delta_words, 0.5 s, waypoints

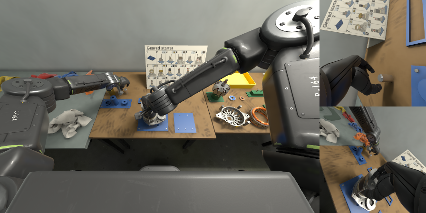R -58 423 259, -8 100 -5, -44 1 90, 19, tips 14 18 104, 13 61 105, 6 37 56, -9 34 51, -19 34 46. L -250 562 540, -29 93 23, -62 1 -79, 21, tips 13 -16 104, 13 -63 106, 5 -37 63, -8 -34 56, -18 -33 50. Base. Head 0 56. Camera 629, 0 83 56, 100 0 0

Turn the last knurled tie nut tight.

R right 3 down 2 tipnear 13 ccw 26 tipleft 17 open 1t499499500i500500500m500500500r500500500l500500500 L right 2 tipaway 0 close 1t500500500i500500500m500500500r500500500l500500500 B500500500 E500499
